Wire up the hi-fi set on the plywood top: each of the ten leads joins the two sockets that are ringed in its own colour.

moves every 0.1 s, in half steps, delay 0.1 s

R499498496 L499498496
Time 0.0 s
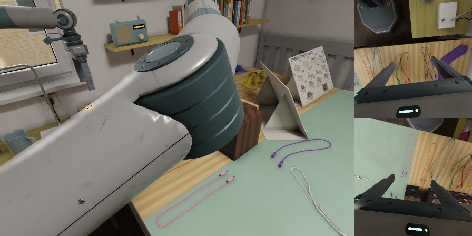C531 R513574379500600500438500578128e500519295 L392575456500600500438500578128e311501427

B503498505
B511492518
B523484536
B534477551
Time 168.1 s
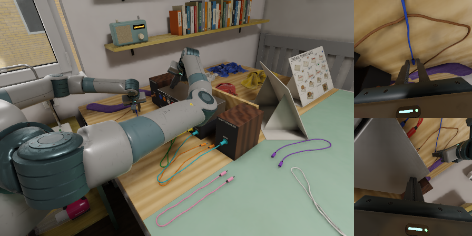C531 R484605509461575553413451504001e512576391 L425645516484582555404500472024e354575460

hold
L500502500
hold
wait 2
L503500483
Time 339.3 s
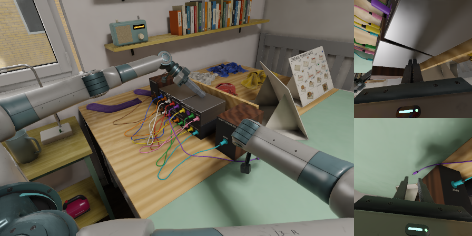C531 R573630390543574551423500564033e566561274 L527605473572569487519499598003e411565431

R515518526
R508506516
R504504509
hold
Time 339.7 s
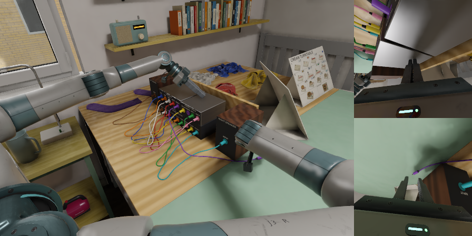C531 R576633394543574551423500564033e566562279 L527605473572569487519499598003e411565432

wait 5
R497500502
R495500503
R493500504
R495500503
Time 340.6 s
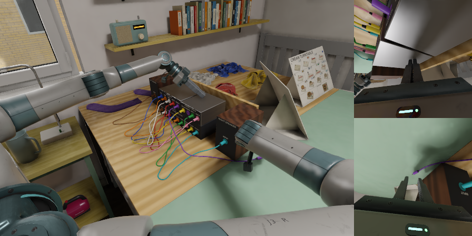C531 R576633394543574552423500564033e566562280 L527605473572569487519499598003e411565431

hold
hold
R500514507
R499528513502502499500
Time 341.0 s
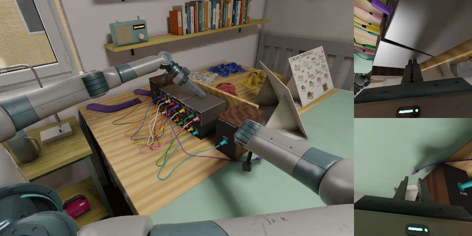C531 R575633395543574552423500564033e566562280 L527605473572569487519499598003e411565431

R499544520502504499500
R502552525503504498500
R508548526502504499500
R512540525
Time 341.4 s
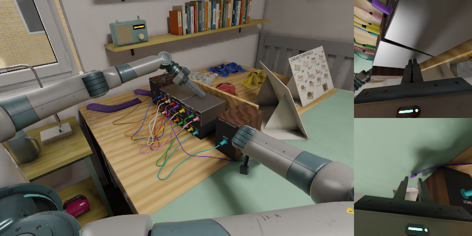C531 R575640398544573552424500565033e565566284 L527605473572569487519499598003e411565431

R512526518
R508516512
hold
hold
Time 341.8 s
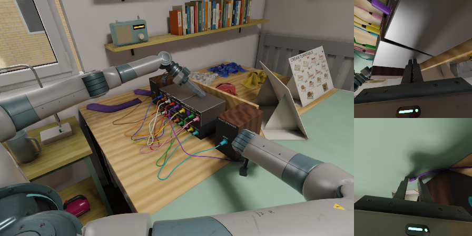C531 R577645400545573551425500566033e565569287 L527605473572569487519499598003e411565432

R499500503
R499500503500500500467
hold
hold
hold
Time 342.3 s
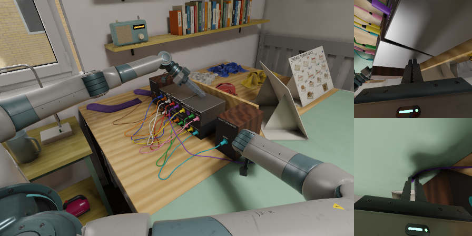C531 R577645401545573552425500566011e564569287 L527605473572569487519499598003e411565432

hold
hold
R494492487
R487480470498498501500e505480475
R478466452497494502500
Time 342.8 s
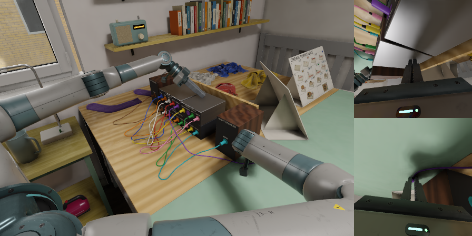C531 R577644400545573551425500566010e565569287 L527605473572569487519499598003e411565432

R468458442495492503500
R449458431492488506500
R432454423490486507500
R414452415488482508500e502466431
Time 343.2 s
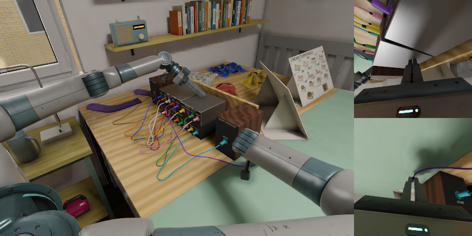C531 R571638389541575552422500562010e566564278 L527605473572569487519499598003e411565431

R404450415487480509500e502464434
R394450424487478509500e499464448 Le513508491
R385450440485478510500e498466472
R377450471487484509500e498470523
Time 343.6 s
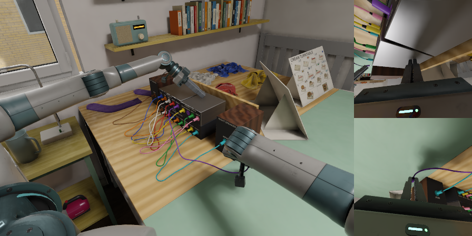C531 R557630377533580551416500554010e566559266 L527605473571569487519499598003e411565431

R374450502487492506500e500466572
R372454532491498504500e497466615
R376456552492498503500e490462636
R379462564493500504500e481464648
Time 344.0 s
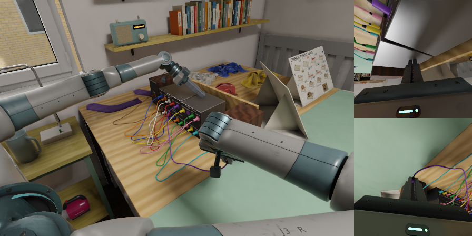C531 R537621374526584548412500548010e566553273 L527605473571569487519499598003e411565431

R384464571e470462650
R389468579497504502500
R394472586500510500500
R399476594503516498500
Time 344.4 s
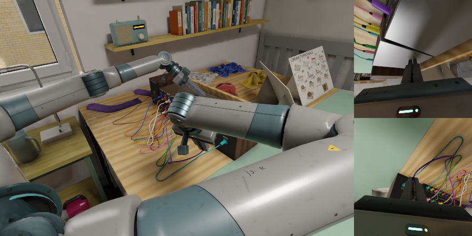C531 R515615387526586544413500549010e562547299 L527605473572569487519499598003e411565431

R406480601507520496500e424482659
R411484605507522496500
R415486607508522494500
R416486609508522494500
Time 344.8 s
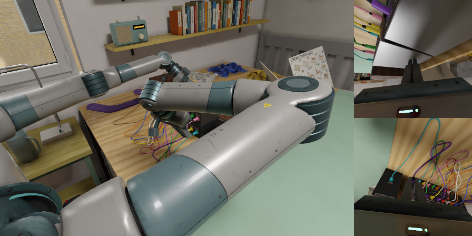C531 R499611404533584543419501559010e550543326 L527605473572569487519499598003e411565431

R420488611508522494500e394496622
R434494617510522493500
R453502620512524492500
R496518620512524489500
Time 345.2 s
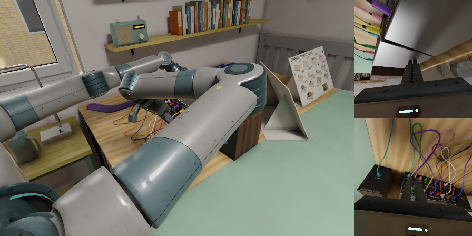C531 R486609423541581542428501570010e532543348 L527605473572569487519499598003e411565432

R535532614514522488500e437532554
R566538598513516487500e465532531
R573536581512512489500e479528519
R562528557507506493500e493524507
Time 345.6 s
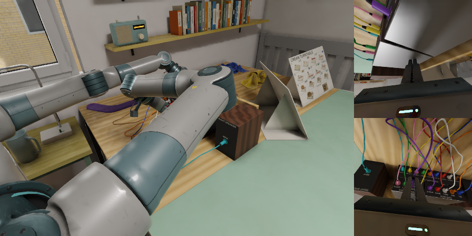C531 R491614442552575541438500578010e519547359 L527605473572569487519499598003e411565432

R547518538e499520503
R531510520
R519506511500500500500
hold
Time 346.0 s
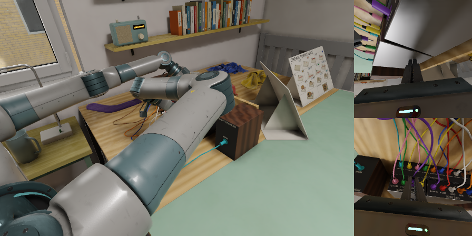C531 R498617448555573542439500580010e518550360 L527605473572569487519499598003e410565432

R506502501
hold
hold
hold
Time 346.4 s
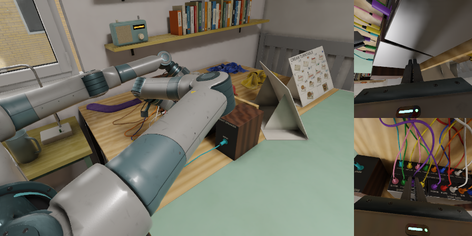C531 R499617449554573541440500580010e518550360 L527605473572569487519499598003e410565432

hold
hold
R504502499
hold
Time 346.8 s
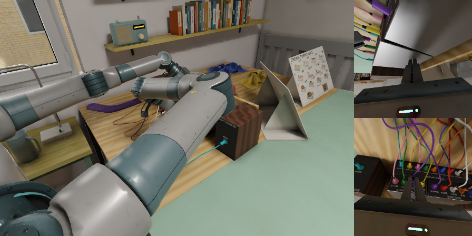C531 R499617449554573541440500580010e518550360 L527605473572569487519499598003e410565432

hold
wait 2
R503500505
R505500511
R506500513
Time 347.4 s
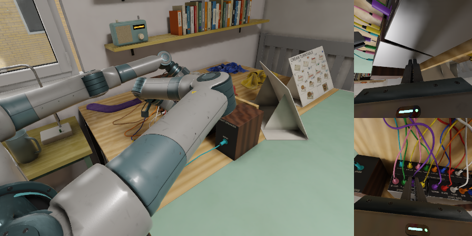C531 R499618449554573541440500580010e519550360 L527605473572569487519499598003e410565432

R509500513
R514500510
R518500512
R519500511
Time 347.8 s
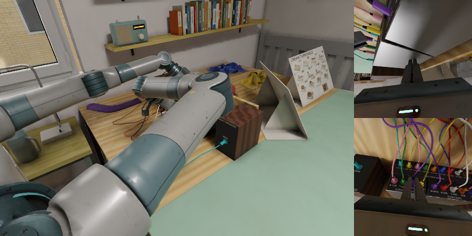C531 R499617450554574541440500580010e518551360 L526605473572569487519499598003e410565432

hold
L499538498
hold
hold
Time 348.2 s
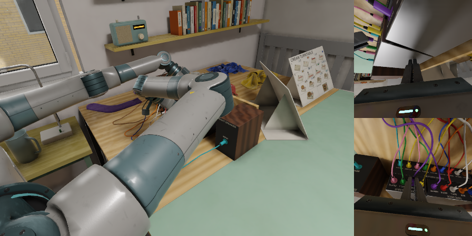C531 R499617450553574540439500580010e518551360 L526605473572569487519499598003e411565431

hold
R512500504
R507498500
R502498496
R496498491
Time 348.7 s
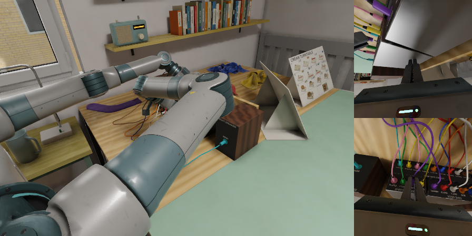C531 R499617450554574541439500579010e518551360 L527605473572568487519499598003e411565431

R494500487
R492500484
hold
hold
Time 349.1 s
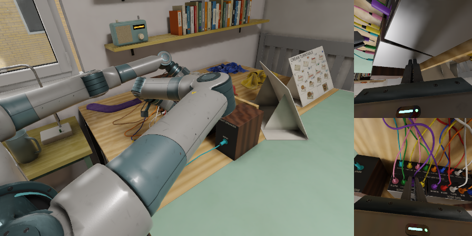C531 R498617448554573541439500580010e519551360 L527605473572568487519499598003e410565432

hold
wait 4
R503502505
R508502512
R509502513
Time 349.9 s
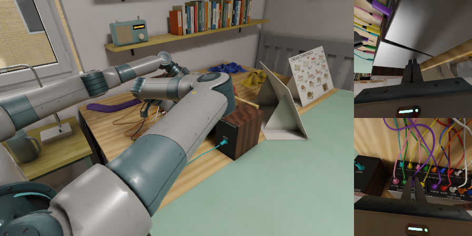C531 R498617448554573541440500580010e519551360 L527605473572568487519499598003e410565432

R511500512
R512500511
R514500510e498496501
hold
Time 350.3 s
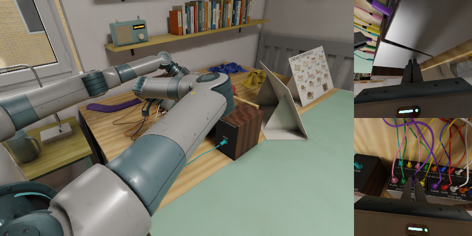C531 R500617450554573541440500580010e518551360 L527605473572568487519499598003e410565432

R512500507
hold
hold
R504500502
R498500497
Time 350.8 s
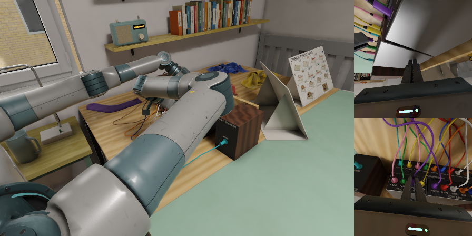C531 R500617450554574541440500580010e518550360 L526605473572568487519499598003e410565432

R497502495
hold
hold
hold
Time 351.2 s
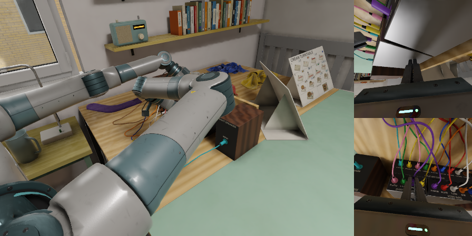C531 R499617450554573541440500580010e518550360 L527605473572568487519499598003e410565432

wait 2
R503500501
R505500504
R508500504
R509500506
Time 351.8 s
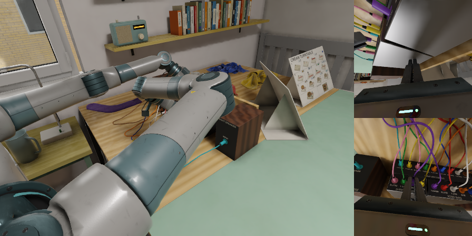C531 R499617450554573541440500580010e518550360 L527605473572568487519499598003e410565432

R508502504
R509500506
hold
R508502504
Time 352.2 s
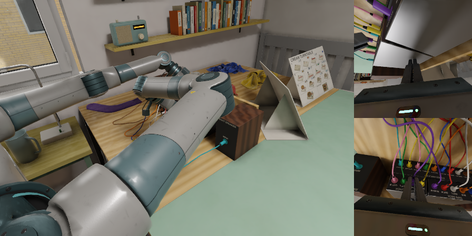C531 R500617450554574541440500580010e518551360 L526605473572568487519499598003e410565432

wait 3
R507500507
R506500506
R508500504
R511500502
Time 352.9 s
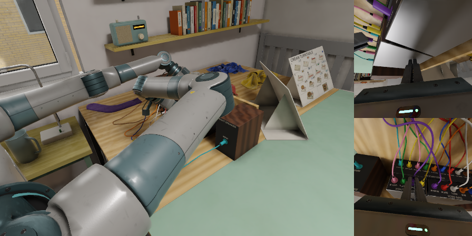C531 R500617450554574541440500580010e518551360 L526605473572568487519499598003e410565432

hold
R510502501
R510502501
R510504501
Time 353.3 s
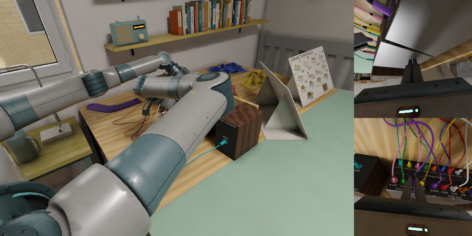C531 R500617450554574541439500579010e519551360 L526605473572568487519499598003e410565432

R511504502
R509504503
R508504504
hold
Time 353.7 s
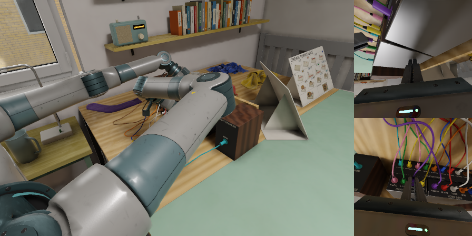C531 R500617450554573541439500579010e519551360 L526605473572568487519499598003e410565432

R507502507
R506500508
R506496508
hold
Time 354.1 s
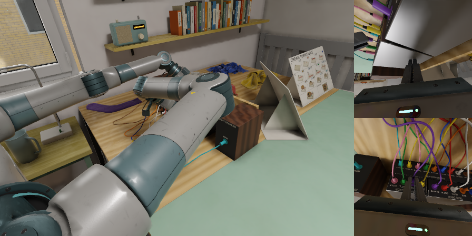C531 R500618450554574541440500580010e518551360 L526605473572568487519499598003e410565432

R507498503
R504500499
R504502499
R507502500
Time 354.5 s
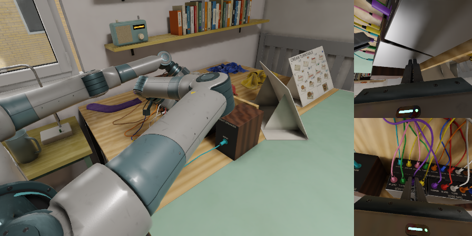C531 R500617451554573541439500580010e518551360 L527605473572568487519499598003e410565432

R509502503
R508502504498500501500
R508502504
hold
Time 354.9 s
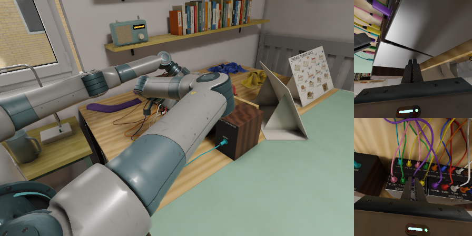C531 R501617451554574541439500579010e518551360 L526605473572568487519499598003e410565432

R508502504
hold
R508502504501500502500
R508502504
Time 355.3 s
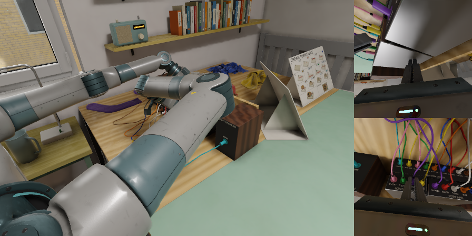C531 R501617451554574541439500579010e518551360 L526605473572568487519499598003e410565432

R508502504499500503500
R509502506
R509502506498500501500
hold
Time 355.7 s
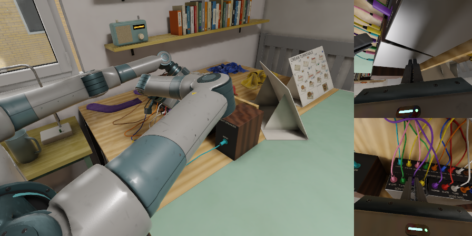C531 R501617452552575540439500579010e519551360 L526605473572568487519499598003e410565432

R509502506500500500500
R509502506500500500500
R503502501 L503502501500500500500
hold
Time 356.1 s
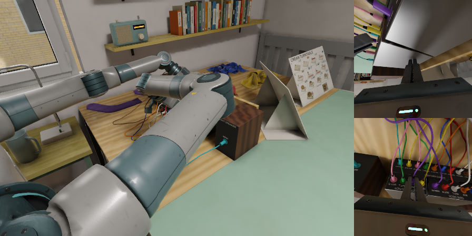C531 R501617452552576540439500579010e519551360 L526605473572568487519499598003e410565432

hold
hold
hold
R508502504502500499500 L497508495
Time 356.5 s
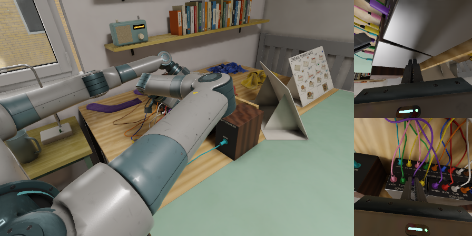C531 R501617452552576539439500579010e519551360 L527605474572568486519499598003e410565432

R513500508503500498500 L498514497
R518500512504500495500 L498520497
R523500516506500494500 L497526499
hold
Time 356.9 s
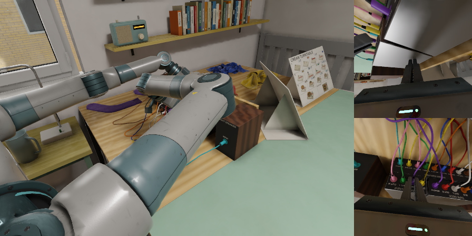C531 R502617452552575540439501579010e519551360 L527605473572568487519499598003e410565432

R516502509
R503502501
R496502493
R493502493503500498500
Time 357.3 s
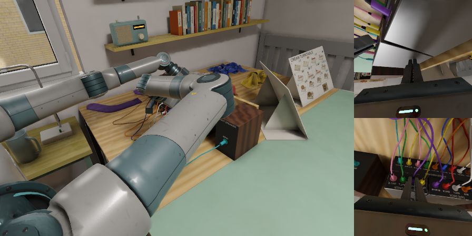C531 R502617453554574541439500579010e519552360 L527605474573567487519499598003e409566432

hold
hold
hold
hold
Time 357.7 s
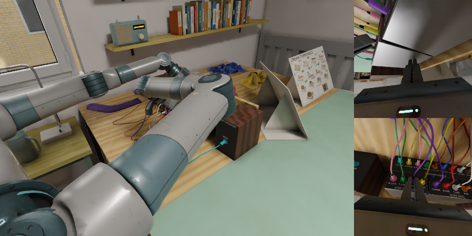C531 R502617453555572542439500579010e519552360 L527605474573567486519499598003e409566432

R499498498500500500500
hold
hold
hold
R502500499
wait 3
R500500500500500500511
hold
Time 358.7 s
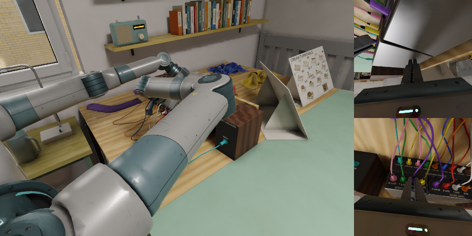C531 R502617453555572543439499579010e519552360 L527605474573567487519499598003e409566432

hold
hold
R498498497 L496522498
R487488487498502501500 L498506497
R477474472497502502519 L495486496499498506537
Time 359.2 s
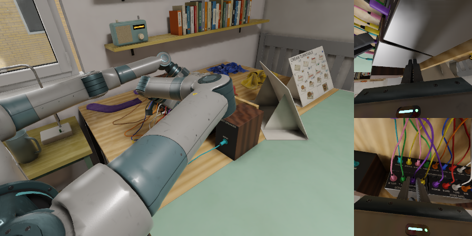C531 R502617453555572542439500579021e519552360 L527605474573567487519499598003e409566432

R476456449497500502500 L483464492499496506500
R484446429498498501500 L467448486501490504500
R504452413499496503500e554462454 L443448480501480504500
R521464409499496503500e563470446 L430466475500472507500
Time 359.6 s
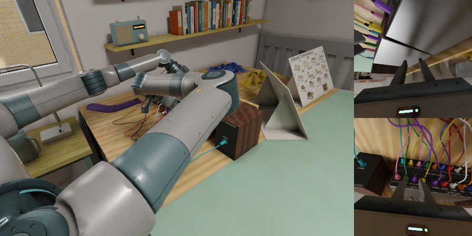C531 R499613448554573541439500579040e521548358 L526603474572568487518500598040e405564434

R538476405497496502500 L416484472498466508500
R549480397495496503500 L404490468497462509500
R555480388495496503500 L392490464496458508500e374458527
R558480382495494503500 L382488461494454509500
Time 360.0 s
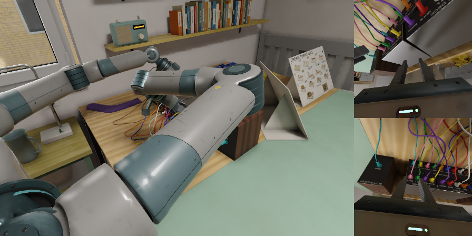C531 R504606431552574542437500577040e533543347 L512597470570572501498500600040e385560442

R556478378495494503500e581482395 L378486459495454511500
R558478377495494503500e577482388 L378488459495454511500
R559478379496496505500e572484382 L378488461495454511500
R557480380496496505500 L378488461495452511500
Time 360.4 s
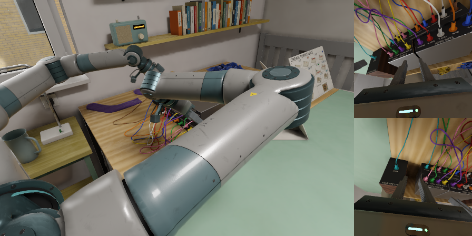C531 R513602411548576543434500575040e547540330 L492595463564575518471502596040e364551444

R557478380495496503500 L378486461496452512500
R555478381495494503500 L377486460496452512500
R557478380495494503500 L381488462496456512500
R557478380495494503500e541498352 L391488467497460509500
